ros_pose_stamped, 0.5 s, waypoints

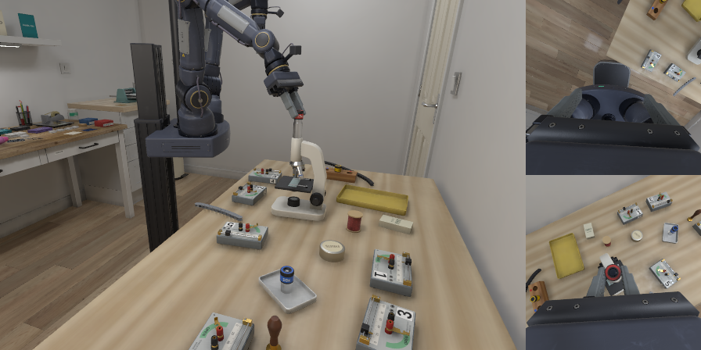R 411 -527 313, 41 -40 -82, -71 -71 0, 27. L 309 -2 497, 0 0 -100, 0 -100 0, 110. Camera 280 -1419 441, 4 94 -34, 100 -3 2
right_pose: {position: {x: 0.4112, y: -0.5273, z: 0.3128}, orientation: {x: 0.881, y: -0.366, z: 0.278, w: 0.114}}
right_gripper: {position: 0.0265}
left_pose: {position: {x: 0.3092, y: -0.0024, z: 0.4972}, orientation: {x: -1.000, y: 0.000, z: 0.001, w: 0.001}}
left_gripper: {position: 0.1100}

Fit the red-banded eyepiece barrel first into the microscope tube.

right_pose: {position: {x: 0.4111, y: -0.5269, z: 0.3012}, orientation: {x: 0.880, y: -0.365, z: 0.280, w: 0.115}}
right_gripper: {position: 0.0197}
left_pose: {position: {x: 0.3094, y: -0.0024, z: 0.4972}, orientation: {x: -1.000, y: 0.000, z: 0.000, w: 0.000}}
